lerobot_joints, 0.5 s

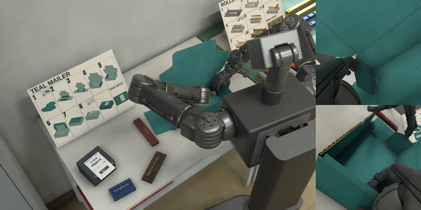R joints 100 26 -144 90 -26 23 102, 488 -112 35, -1 -11 -99, 5 99 -11, 20, tips 13 23 103, 18 55 104, 4 57 104, -10 58 102, -23 56 92. L joints 90 28 -125 121 32 -81 126, 448 101 65, 6 1 -100, -97 -25 -6, 81, tips 14 31 89, 18 -110 90, 4 -111 91, -11 -111 88, -26 -106 69. Torso joints 795. Base. Camera -549 598 1391, 61 -22 -76, -39 -92 -5
{"right_j1.pos": 100.4, "right_j2.pos": 26.2, "right_j3.pos": -144.1, "right_j4.pos": 89.6, "right_j5.pos": -26.0, "right_j6.pos": 22.9, "right_j7.pos": 102.2, "right_grip.pos": 25, "right_thumb_x.pos": 13.0, "right_thumb_y.pos": 22.8, "right_thumb_z.pos": 103.3, "right_index_x.pos": 17.7, "right_index_y.pos": 54.7, "right_index_z.pos": 104.1, "right_middle_x.pos": 3.6, "right_middle_y.pos": 56.6, "right_middle_z.pos": 104.1, "right_ring_x.pos": -10.4, "right_ring_y.pos": 58.3, "right_ring_z.pos": 102.1, "right_little_x.pos": -23.3, "right_little_y.pos": 55.7, "right_little_z.pos": 91.9, "left_j1.pos": 90.0, "left_j2.pos": 28.5, "left_j3.pos": -125.4, "left_j4.pos": 121.5, "left_j5.pos": 32.4, "left_j6.pos": -81.1, "left_j7.pos": 126.2, "left_grip.pos": 100, "left_thumb_x.pos": 13.7, "left_thumb_y.pos": 31.3, "left_thumb_z.pos": 88.9, "left_index_x.pos": 17.6, "left_index_y.pos": -110.0, "left_index_z.pos": 90.0, "left_middle_x.pos": 3.7, "left_middle_y.pos": -110.8, "left_middle_z.pos": 90.8, "left_ring_x.pos": -10.5, "left_ring_y.pos": -110.7, "left_ring_z.pos": 88.0, "left_little_x.pos": -25.9, "left_little_y.pos": -105.5, "left_little_z.pos": 69.4, "t1.pos": 795.3, "forward.pos": 0.0, "left.pos": 0.0, "turn_left.pos": 0.0}

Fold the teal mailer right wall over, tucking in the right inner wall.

{"right_j1.pos": 93.1, "right_j2.pos": 33.6, "right_j3.pos": -134.0, "right_j4.pos": 86.3, "right_j5.pos": -30.1, "right_j6.pos": 29.0, "right_j7.pos": 96.5, "right_grip.pos": 0, "right_thumb_x.pos": 14.7, "right_thumb_y.pos": 42.1, "right_thumb_z.pos": 97.8, "right_index_x.pos": 16.8, "right_index_y.pos": 42.8, "right_index_z.pos": 100.9, "right_middle_x.pos": 3.5, "right_middle_y.pos": 48.1, "right_middle_z.pos": 101.7, "right_ring_x.pos": -10.4, "right_ring_y.pos": 55.1, "right_ring_z.pos": 101.9, "right_little_x.pos": -23.3, "right_little_y.pos": 52.8, "right_little_z.pos": 91.9, "left_j1.pos": 89.5, "left_j2.pos": 28.5, "left_j3.pos": -125.4, "left_j4.pos": 120.0, "left_j5.pos": 33.5, "left_j6.pos": -79.1, "left_j7.pos": 125.2, "left_grip.pos": 100, "left_thumb_x.pos": 16.0, "left_thumb_y.pos": 31.4, "left_thumb_z.pos": 89.0, "left_index_x.pos": 18.2, "left_index_y.pos": -109.9, "left_index_z.pos": 89.5, "left_middle_x.pos": 4.7, "left_middle_y.pos": -105.8, "left_middle_z.pos": 94.8, "left_ring_x.pos": -10.5, "left_ring_y.pos": -110.8, "left_ring_z.pos": 87.9, "left_little_x.pos": -25.8, "left_little_y.pos": -105.6, "left_little_z.pos": 69.3, "t1.pos": 794.5, "forward.pos": 0.0, "left.pos": 0.1, "turn_left.pos": 0.0}
